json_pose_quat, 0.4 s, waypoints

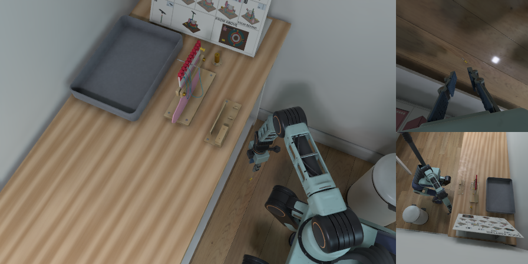R 341 -342 152, 2 5 -100, -69 72 2, 35. Base. Camera 262 346 1825, 22 -39 -89, -90 -44 -3
{"arm": {"position": [0.341, -0.342, 0.152], "rotation": [0.018, -0.371, 0.928, 0.021], "gripper": 0.035}, "base": [0.000, 0.000, 0.000]}

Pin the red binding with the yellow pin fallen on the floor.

{"arm": {"position": [0.329, -0.318, 0.072], "rotation": [0.000, -0.591, 0.807, 0.001]}}
